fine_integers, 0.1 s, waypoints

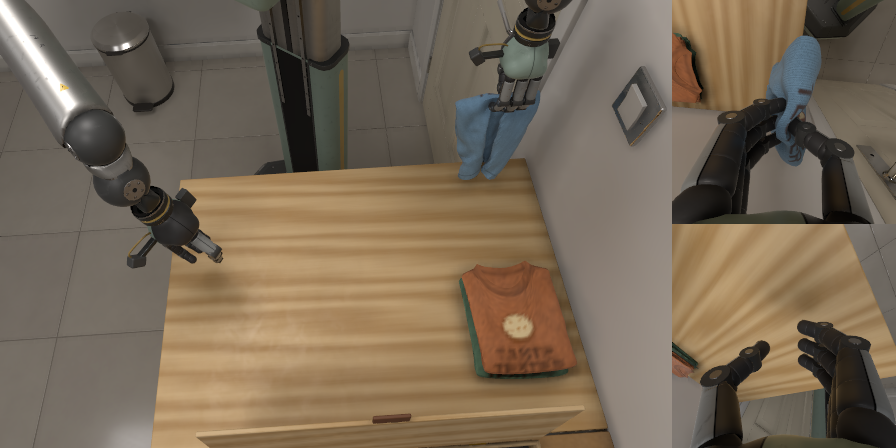R 466 209 134, -11 26 -96, 6 -96 -27, 32, tips 0 -26 145, 23 24 146, 0 24 147, -23 24 146. L -74 528 242, 2 2 -100, -78 -62 -3, 3, tips 0 11 144, 23 -6 145, 0 -10 147, -23 -6 145. Base. Camera 616 627 925, -37 -28 -88, -57 82 -2
46632,20889,13392,-28661,-1114,1458,3211,0,-2588,14475,2303,2381,14646,0,2393,14658,-2303,2372,14628,-7368,52827,24185,-28039,13498,-190,334,0,1082,14353,2303,-571,14515,0,-1022,14651,-2303,-613,14535,0,0,0

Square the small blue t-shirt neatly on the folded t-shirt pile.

46716,20908,13399,-28664,-1111,1456,3199,0,-2600,14472,2303,2337,14653,0,2360,14656,-2303,2453,14638,-9835,50903,23811,-28292,13772,27,0,0,873,14228,2303,-502,14484,0,-589,14492,-2303,-607,14495,-9,41,0
